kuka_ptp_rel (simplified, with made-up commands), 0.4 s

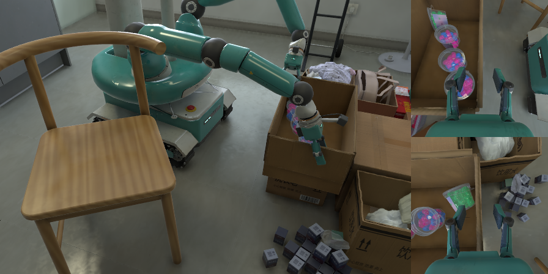R joints 3 78 32 -19 42 -5, 780 -205 304, 46 6 -89, 14 -99 0, 58. L joints 20 54 89 43 51 45, 546 160 313, 11 -78 -62, -99 -14 0, 58. Torso joints 33. Camera 820 -1068 1010, -37 68 -63, 88 48 0

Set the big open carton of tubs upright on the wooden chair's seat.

R: PTP_REL {A1 -0.02, A2 0.26, A3 -0.50, A4 0.07, A5 0.30, A6 -0.05}
R: GRIP(18.0)
L: PTP_REL {A1 -0.04, A2 -0.02, A3 -0.13, A4 -0.11, A5 0.13, A6 0.28}
L: GRIP(18.0)
